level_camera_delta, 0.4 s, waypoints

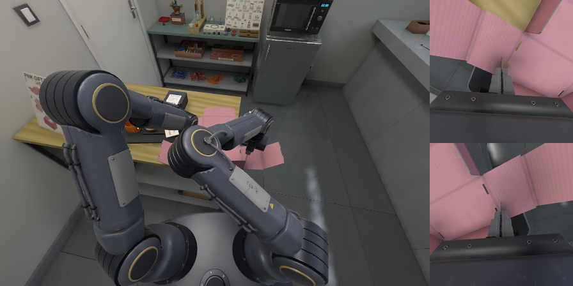R 157 629 399, -1 100 5, 94 2 -35, 2. L -102 629 397, 0 100 6, 93 -2 36, 2. Base. Head 0 54. Camera 717, 0 81 58, 100 0 0

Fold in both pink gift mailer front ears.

R455504499498396495498 L546504500497604505498 B500500500 E500499
